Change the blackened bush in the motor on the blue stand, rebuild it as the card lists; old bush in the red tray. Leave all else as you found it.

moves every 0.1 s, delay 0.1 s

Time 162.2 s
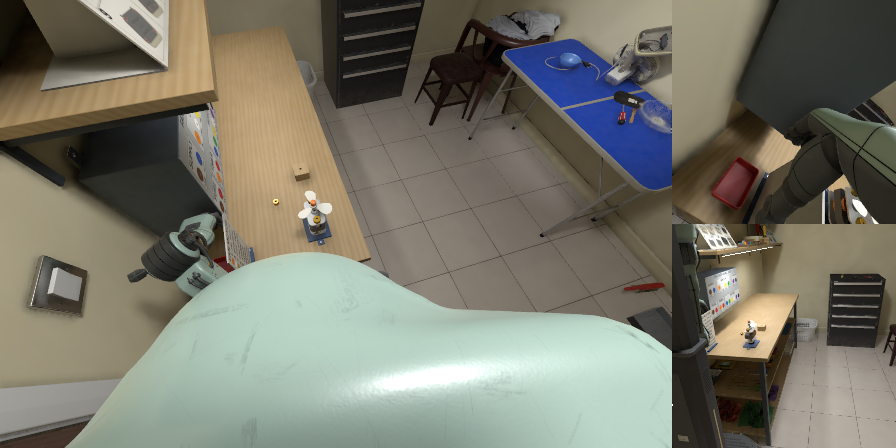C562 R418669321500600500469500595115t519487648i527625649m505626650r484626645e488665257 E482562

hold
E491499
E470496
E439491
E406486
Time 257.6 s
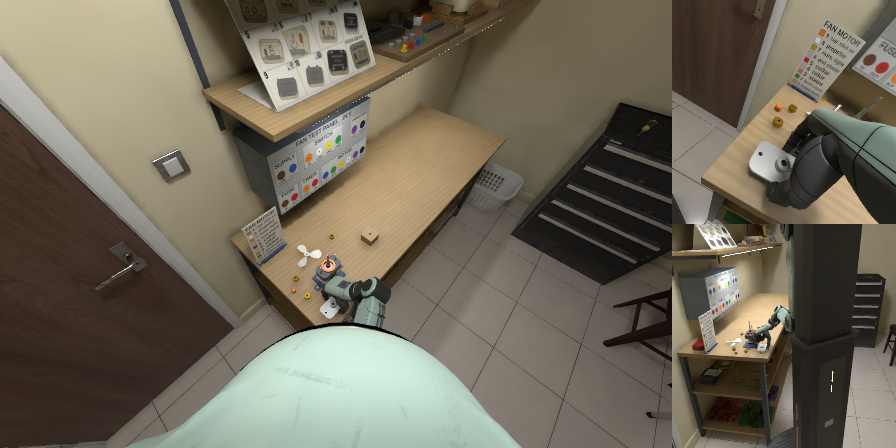C552 R503739343490599490425499566034t519520649i519593650m508554575r487552567e508669251 E505552

Rt500499500i500501500
hold
Rt500497500i500503500
R500498500t500493500i500506500m500499504r500498503
R500491500t500495500i500505500m500499507r500497507
R500484500m500500507r500497508
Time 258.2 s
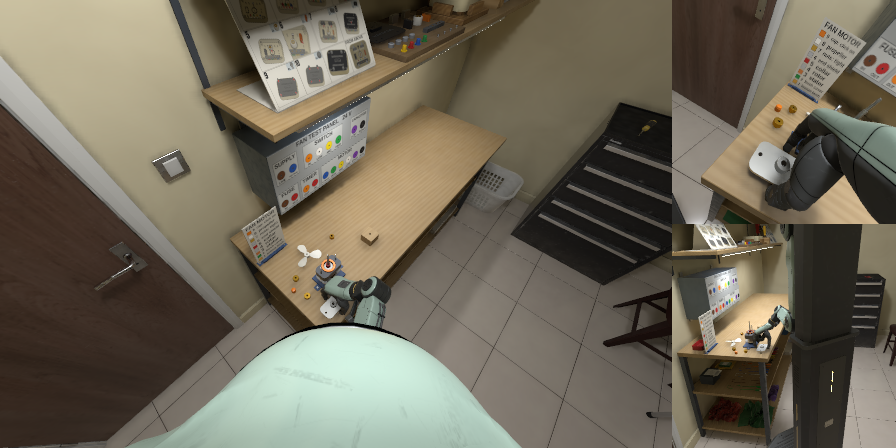C552 R503738342490599490425499566044t519513649i519599650m508553579r487550570e508669251 E505552

R500482500m500500507r500498508
R500485499m500500507
R500492500r500500503
R500498500m500500503r500500502
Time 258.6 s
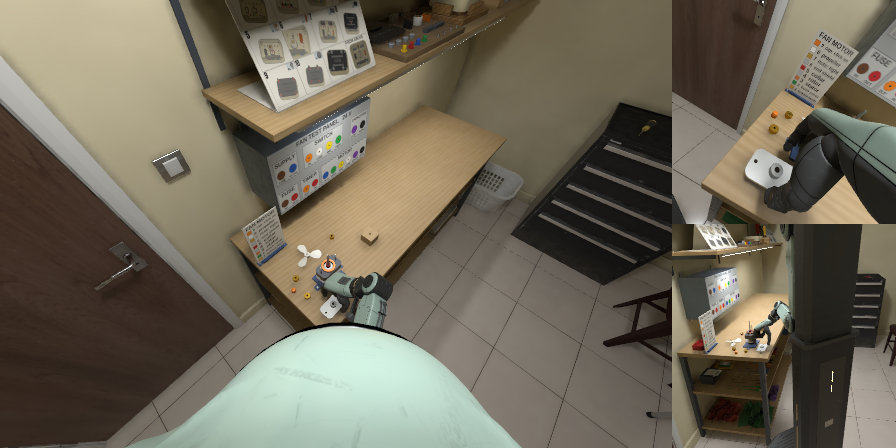C552 R503732343490599491425499566044t519513649i519600650m508553588r487548578e508669250 E505552

hold
Rm500500501
R500498500t500502500i500499500
R500489501t500505500i500496500
R500479503t500509500i500492500
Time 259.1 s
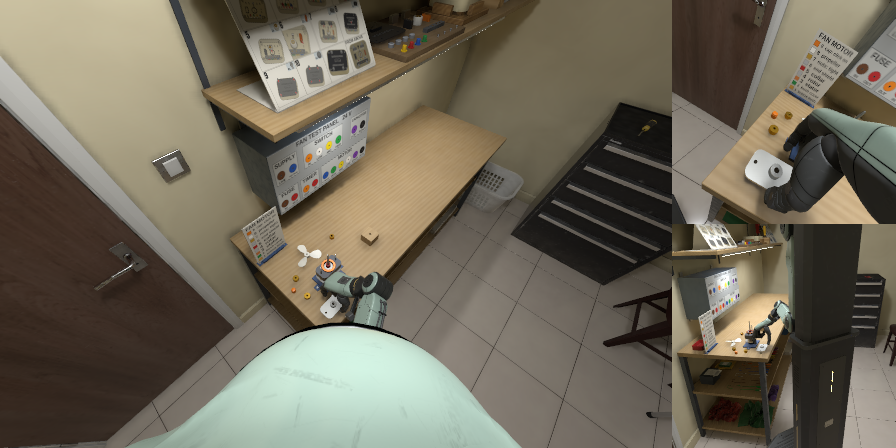C552 R503731342490599490425499566043t519514649i519599650m508553589r487548580e508669250 E505552

R499467507t500511500i500490500
R498457513500500501500t500511500i500489500
R497455520t500510500i501489500
R496458526500500501500t500510500i501489500
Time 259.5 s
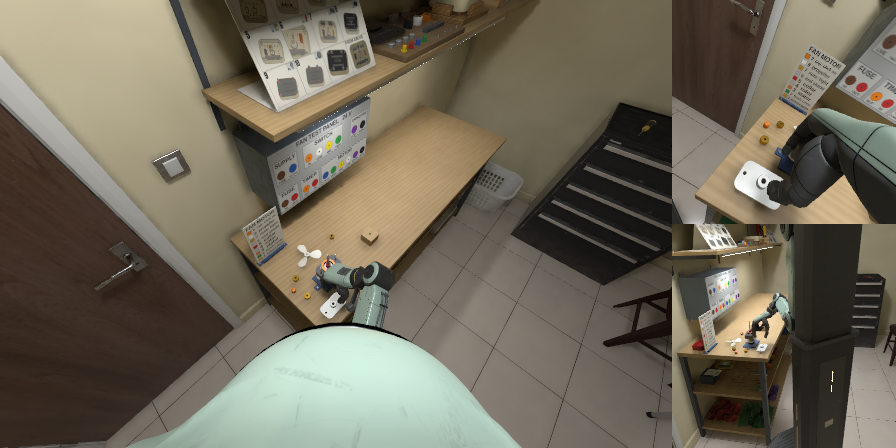C552 R502715347489599491425498566025t519526649i519587650m508553590r487548580e510669256 E505552

R496462533501501501500t501510500i501493500
R495467537t501504500i501493500
R494473539501500501500t500504500
R495481540501500502500t500502499i500495499
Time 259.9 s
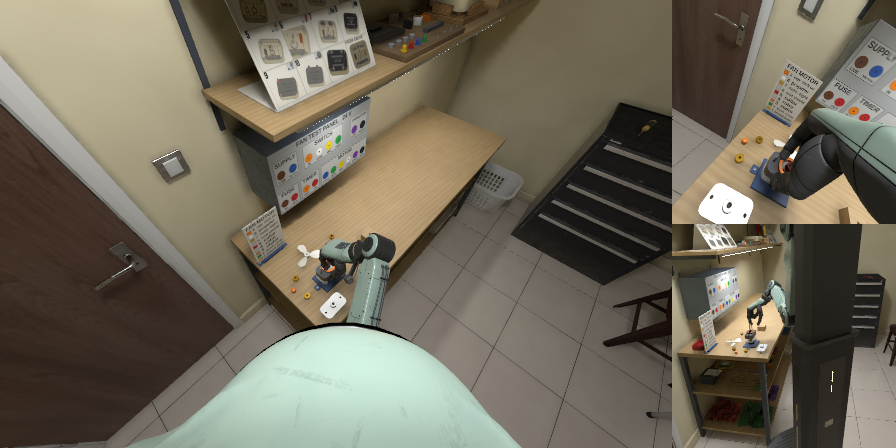C552 R500699362489599492426497567011t520535649i521577651m508553590r487548580e513666272 E505552

R496495532501501502500t500509498i501491498m500500498r500501498
R497510521t500500499i500499500m499500500r500501500
R498525509t500504499i501495499m500500499r500500499
R500533502t499497501i499504501m500500501r500499501
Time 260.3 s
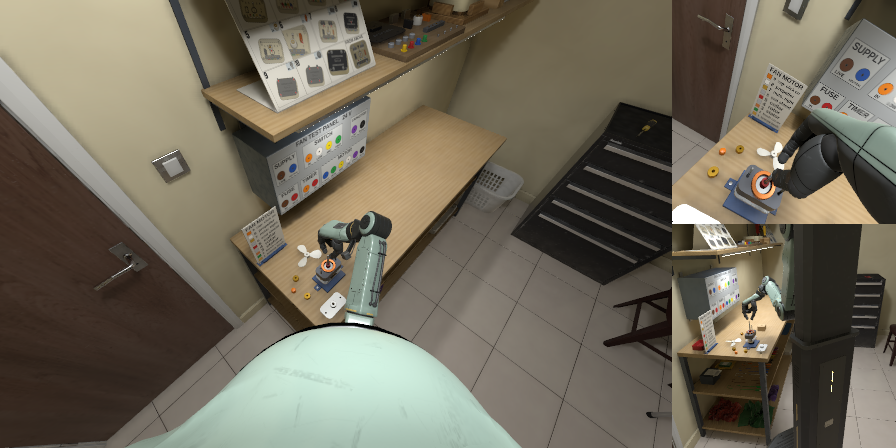C552 R498699374487599493426495567003t520540648i521571650m508553589r487549579e514663279 E505552

R500530499
R500521499t500498501r500500501
R500511499
hold
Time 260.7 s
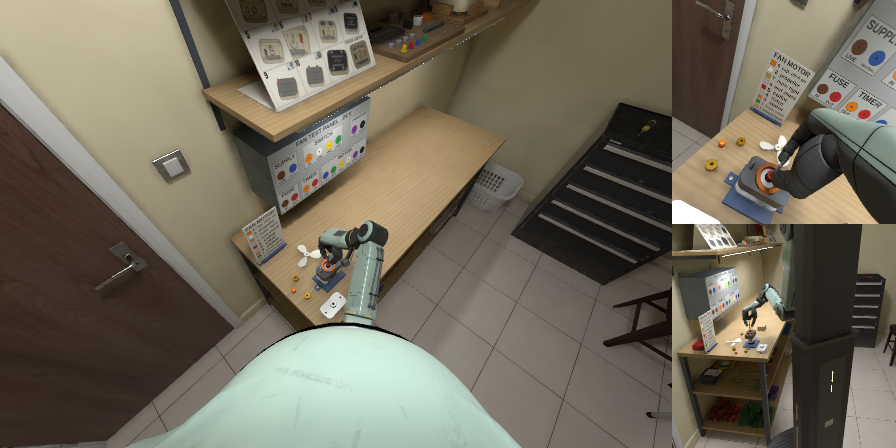C552 R498710374487599493426495567006t519538649i521574650m508553589r487548580e514664278 E505552

hold
hold
Rt500504500i500496500
Rt500505500i501495500
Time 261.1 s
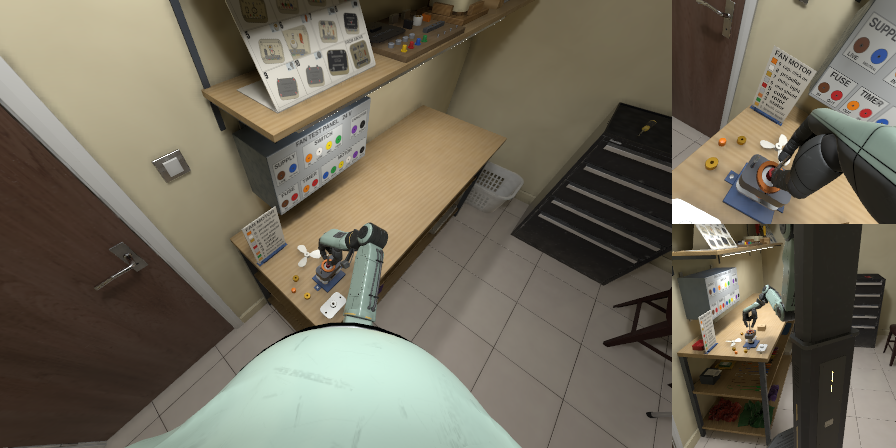C552 R498710374487599493426495567006t519538649i521574650m508553589r487548580e514664278 E505552

Rt500505500i501494500
Rt500505500i501494500
Rt500504500i501494500
Rt500501499i500498499
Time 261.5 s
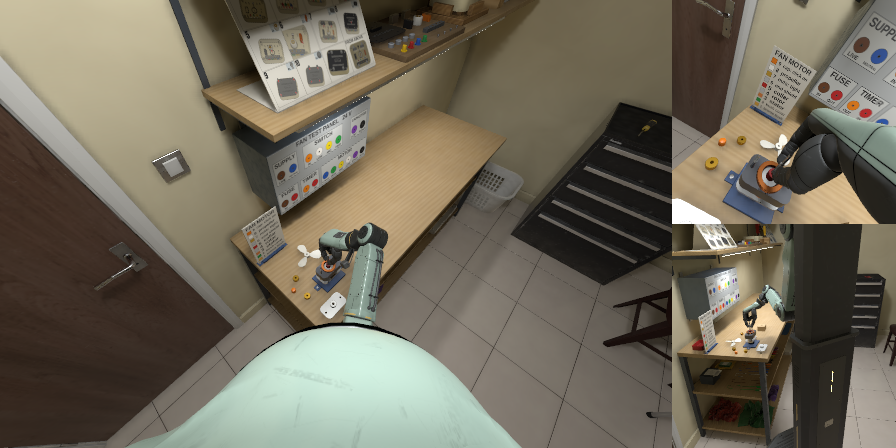C552 R498710374487599493426495567000t520544649i522568651m508553589r487548580e514664278 E505552

Rt501506498i501492497m500500499r500500498
Rt501513495i502487494m500500496r500500496
Rt502517494i503484494
Rm500500496r500500496
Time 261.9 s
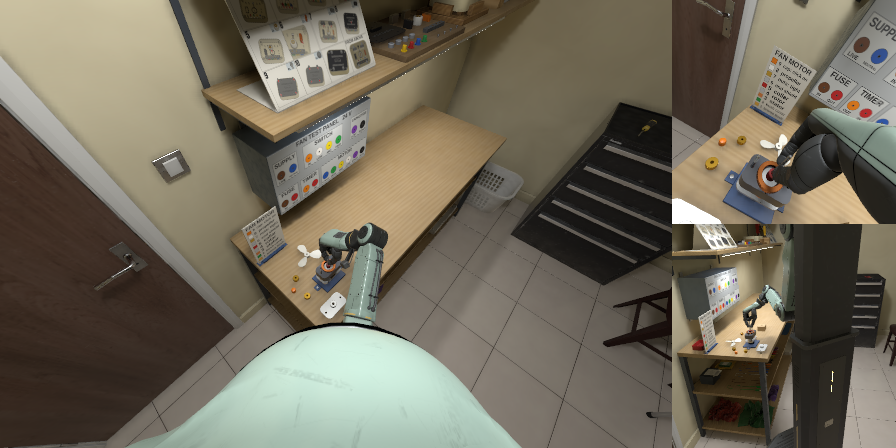C552 R498710374487599493426495567000t519544648i522566650m508553587r487548577e514664277 E505552

R500494500m500500496r500500497
R500484500m500500496r500500497
R500475501i502484494m500500496r500501497
R500469500
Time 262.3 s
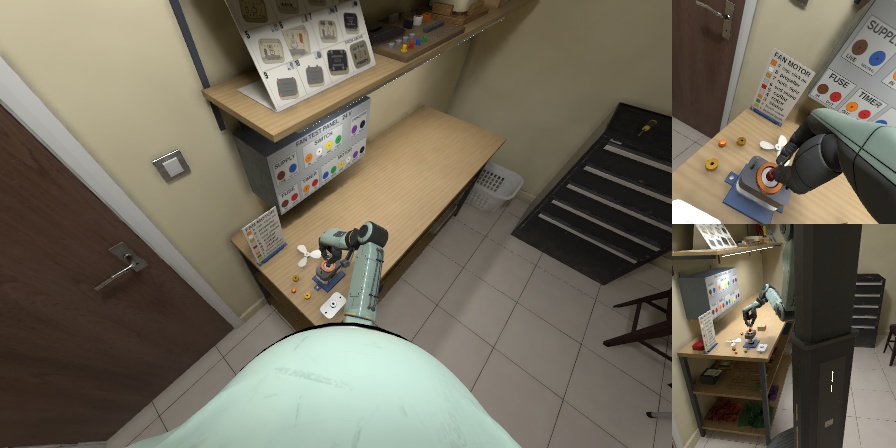C552 R498706374487599493426495567000t519545648i523566650m508553582r487549573e514664278 E505552

R500466500m500500496r500501497
R500465500
R504464504500503500500m500500497r500501497
R510461510500507500500m500501498
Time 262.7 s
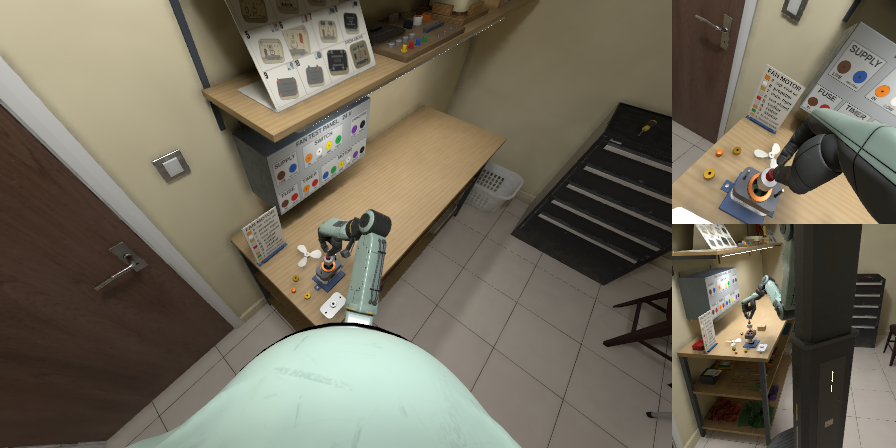C552 R498691374487599494427494568000t519545648i522566650m508553578r487550570e514663281 E505552

R518466518499512500500
R528478527499516500500m500501499r500501499
R534490533500517501500
R536499534500516500500
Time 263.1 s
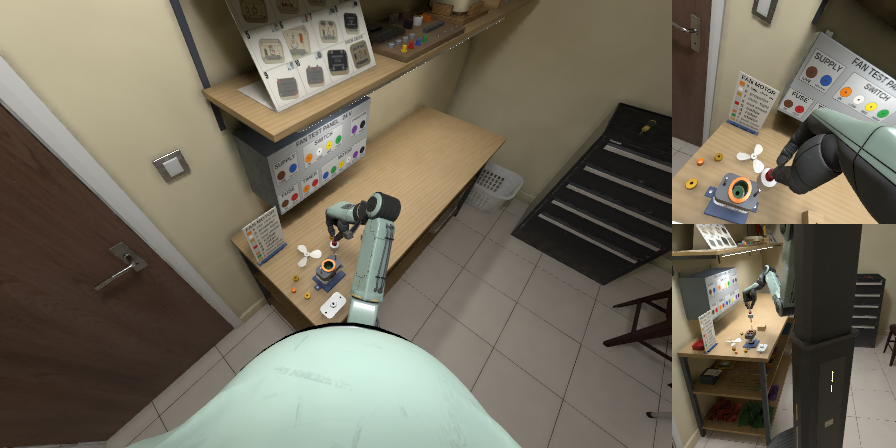C552 R507679384486599496442495581000t519545648i522566650m508554576r487551568e519659290 E505552

R536506534500516500500
R535510534501517499500
R535514534501517499500
R534517533501516499500
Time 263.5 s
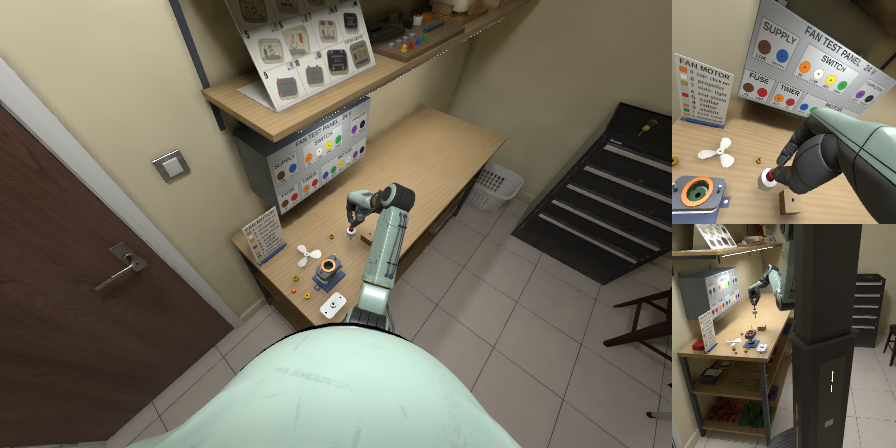C552 R523682400484599499464495593000t519545648i522566650m508554576r487551567e523654297 E505552

R533521532501516499500
R532524531501516499500
R530526529501515499500
R527529526501515499500
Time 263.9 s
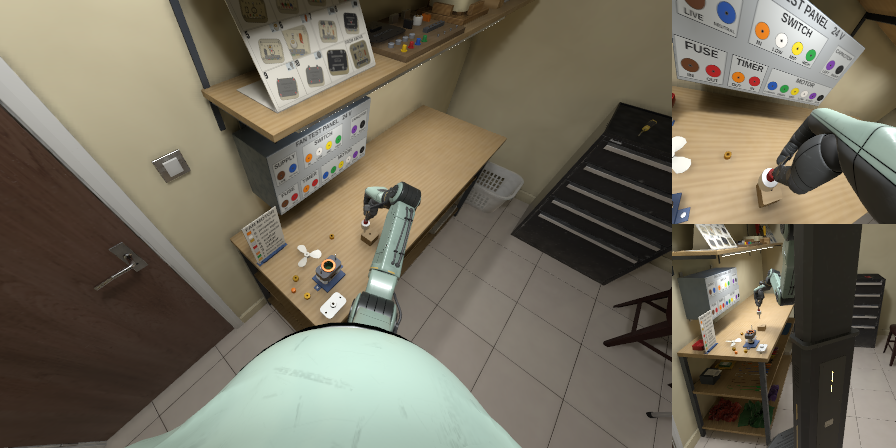C552 R537692414484599502487496599000t519545648i522566650m508554576r487551567e527649304 E505552

R520530519502513499500
R511527511502509498500
R505520504501505498500
R501513501
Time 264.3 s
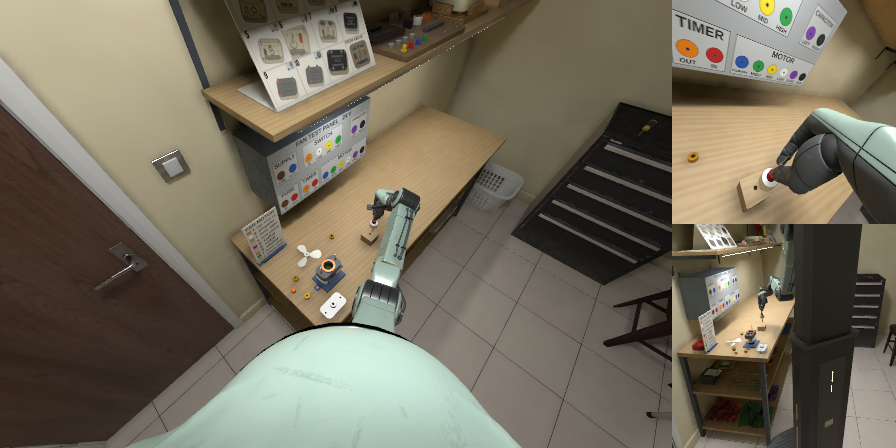C552 R545704422486599505503495600000t519545648i522566650m508554576r487551567e528646307 E505552

R499507499
hold
R500500500
R500500500
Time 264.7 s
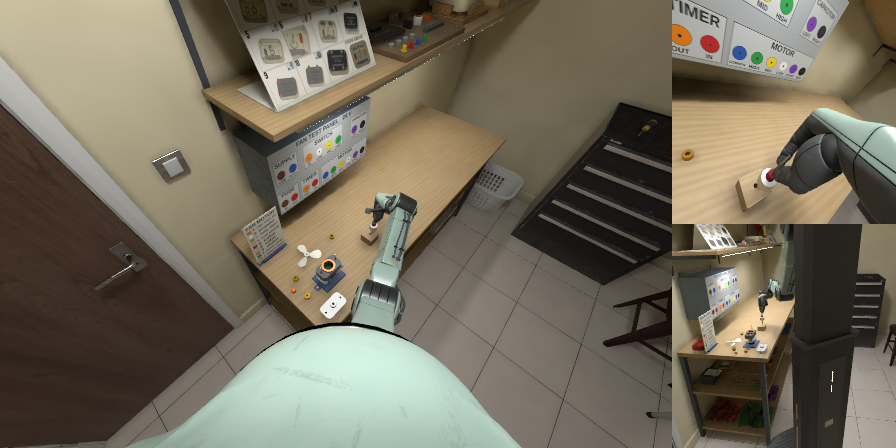C552 R545707422487599506504495600000t519545648i522566650m508554576r487551567e528646307 E505552

hold
hold
R498500500
R497500501
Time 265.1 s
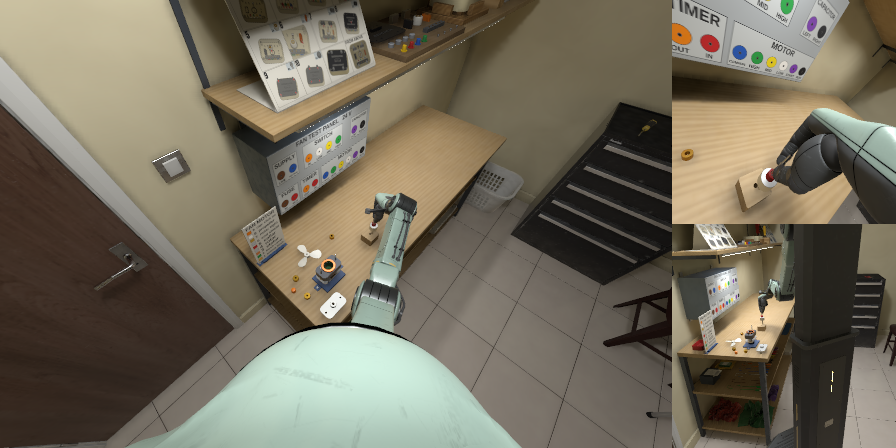C552 R545707422487599506504495600000t519545648i522566650m508554576r487551567e528647307 E505552

R496501501
R496501501
R496501501
R498501501
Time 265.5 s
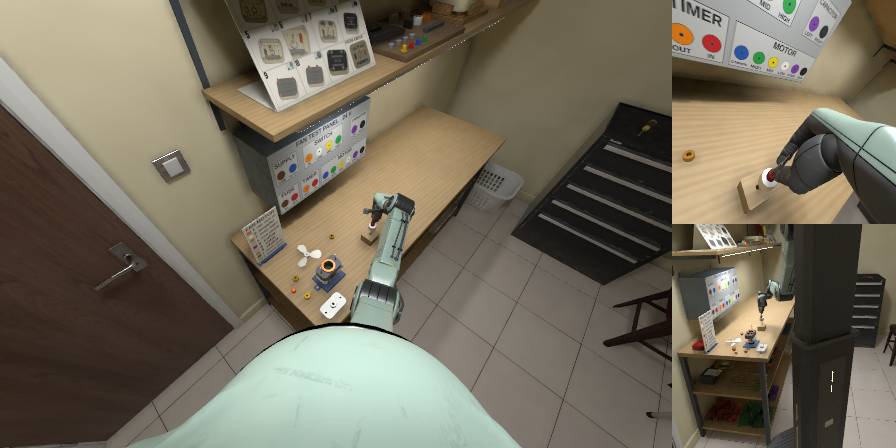C552 R543708422487599506504495600000t519545648i522566650m508554576r487551567e527647307 E505552

R499504500
R500505500
hold
hold
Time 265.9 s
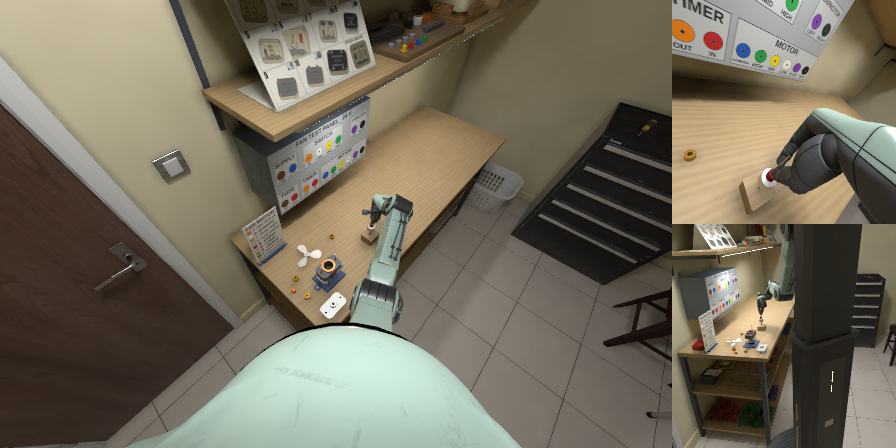C552 R543710423487599506504495600000t519545648i522566650m508554576r487551567e527646308 E505552

hold
R500504499t504515495
R500509499
R500513500
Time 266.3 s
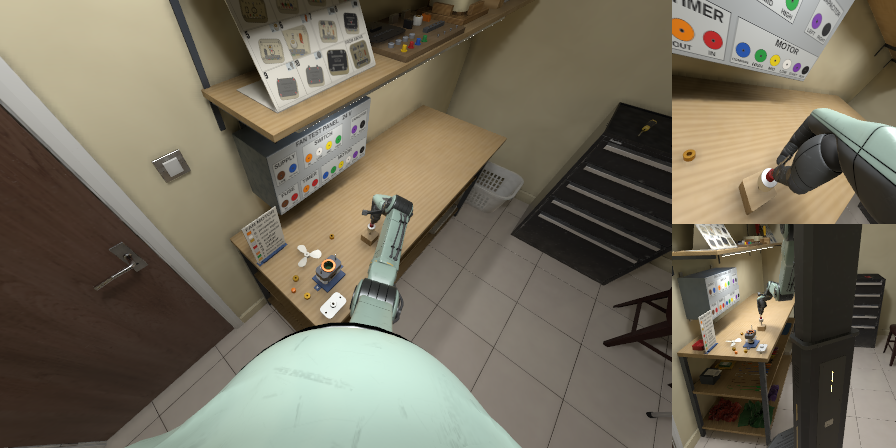C552 R543711422487599506504495600000t520545648i522566650m508554576r487551567e527646308 E505552

R500513500
R500511499
R500507499
R500503500
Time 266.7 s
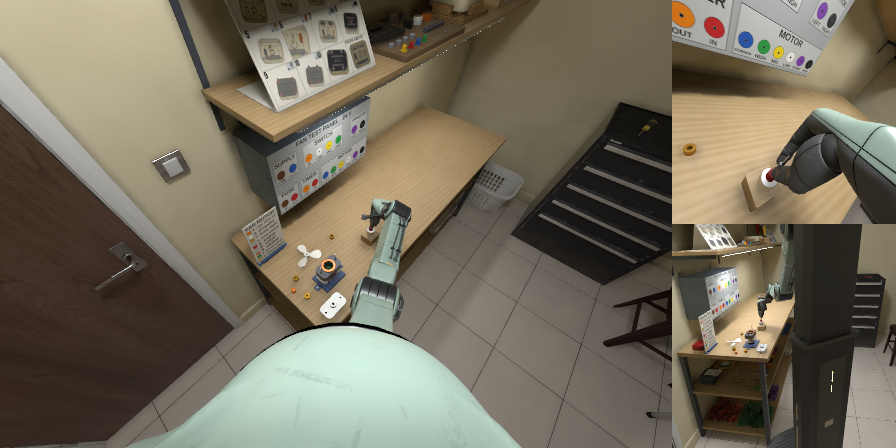C552 R543716422487599506504495600000t520545648i522566650m508554576r487551567e527645308 E505552

hold
hold
Rt501512496i502488496
R500500500500499500500t501504499i501496499
Rt500499500i500501500
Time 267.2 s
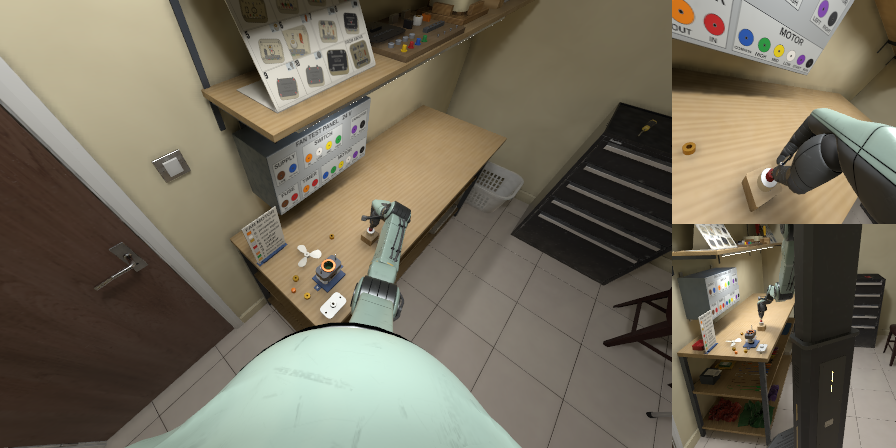C552 R543717423487599506503495600000t520545648i522567650m508554576r487551567e528645309 E505552

hold
Rt500499500
Ri500501500
Rt500497500i499503500
R500501500t500493500i499509500m500499503r500499503
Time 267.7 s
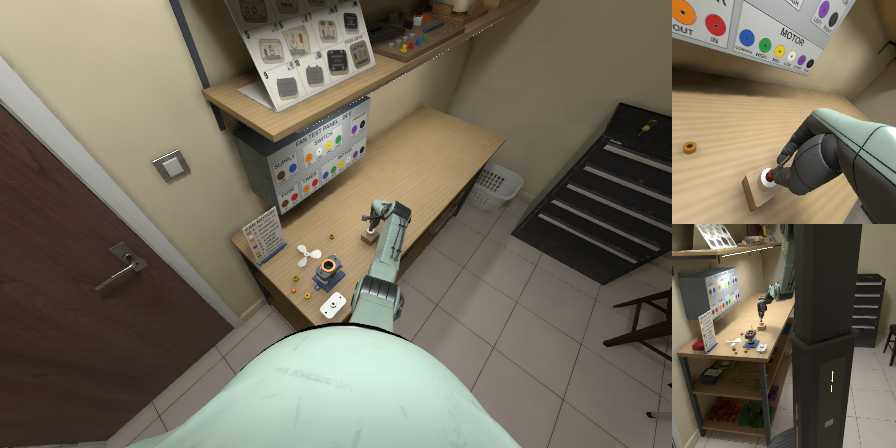C552 R543717423487599506503495600000t520542649i522568650m508554576r487551567e528645309 E505552

R500508499499500501500t500490500i499510500m500499504r500497507
R500516500497501503500t500493500m500499509r500497508
R501518501496501503500t499497500m500499505r500499507
R501516501497500502500m500500503r500500505
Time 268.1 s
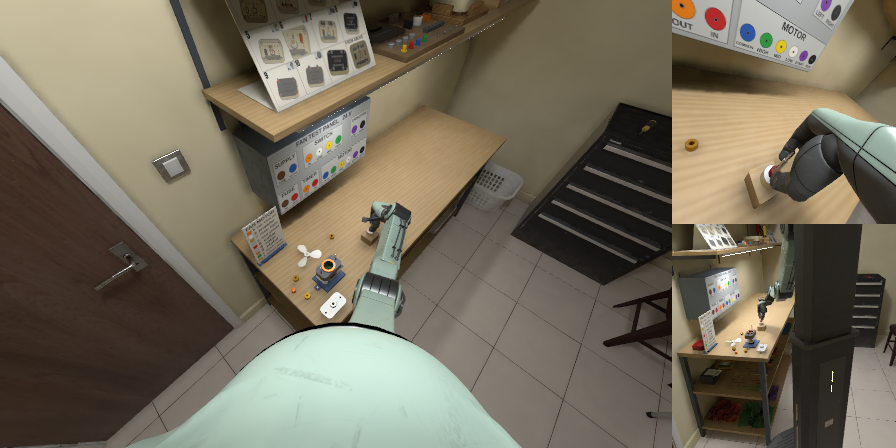C552 R543722423484599503504498600013t520533649i521578650m508553583r487548575e530641314 E505552

R500509500m500500503
R500502499r500500502
hold
Rm500500503r500500501
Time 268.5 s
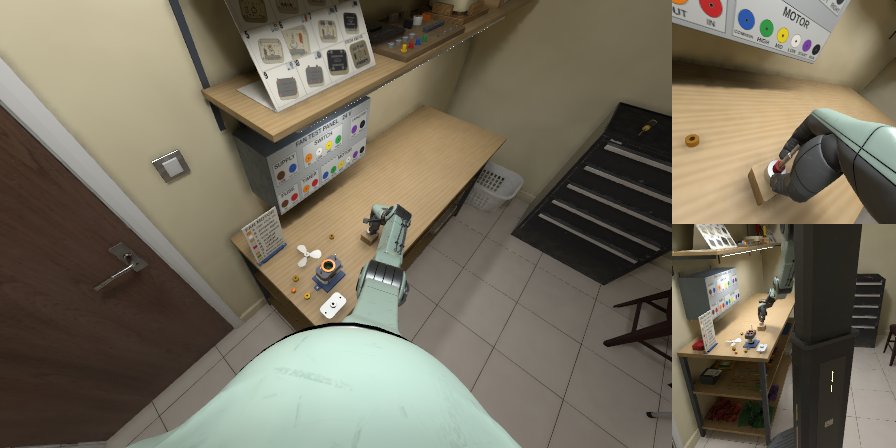C552 R543725422483598501504500600014t519533649i521579650m508553586r487548579e530639315 E505552

Rt500502500i500497500m500500503
Rt500505500i500494500
Ri500494500
Rt500504500i500494500
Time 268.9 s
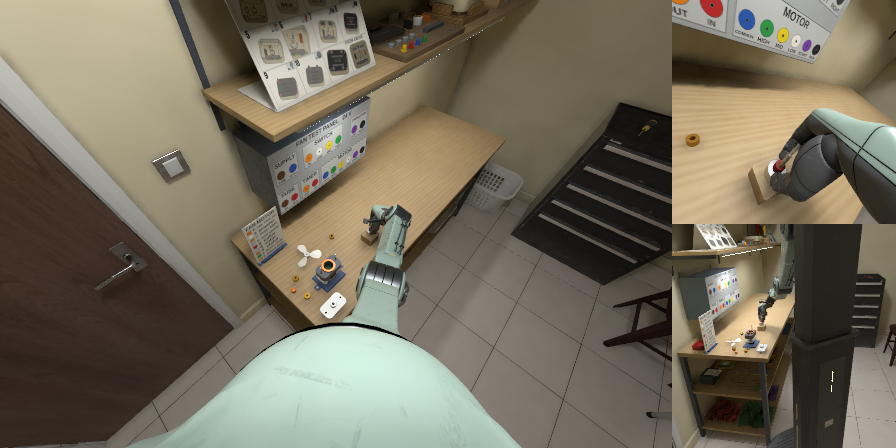C552 R543725422483598501504500600008t519536649i521575651m508552589r487548580e530639315 E505552

Rt500504500i501494500
Rt500504500i500498499
Rt501503499i501495498
Rt501506498i501492497m500500497r500500497
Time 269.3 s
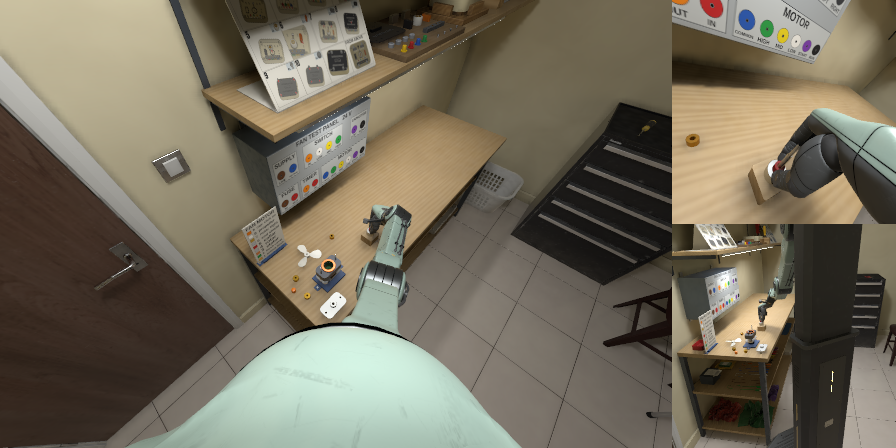C552 R543725422483599501504500600005t519539649i521572651m508553589r487548580e530639315 E505552

R500498500t501509497i502488497m500500496r500500496
R500489500
R500479500t501510497m500500496r500500497
R499472500m500500496r500500497
